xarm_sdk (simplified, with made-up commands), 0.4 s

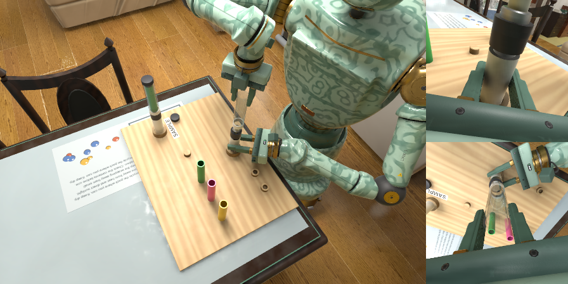R 484 -71 1004, 0 0 -100, -38 92 0, 33. L 488 -79 784, 55 -82 -13, -83 -55 -1, 33. Base. Camera 891 238 1568, -38 -39 -84, -74 68 2
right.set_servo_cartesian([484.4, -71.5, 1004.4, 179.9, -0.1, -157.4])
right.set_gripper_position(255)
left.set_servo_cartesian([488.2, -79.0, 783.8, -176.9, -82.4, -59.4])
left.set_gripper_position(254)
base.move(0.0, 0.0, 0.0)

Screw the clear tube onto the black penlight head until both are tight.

right.set_servo_cartesian([484.7, -74.5, 983.9, 179.9, -0.1, -157.5])
right.set_gripper_position(225)
left.set_servo_cartesian([488.3, -79.0, 783.2, -176.3, -82.3, -60.0])
left.set_gripper_position(191)
base.move(0.1, -0.1, 0.0)
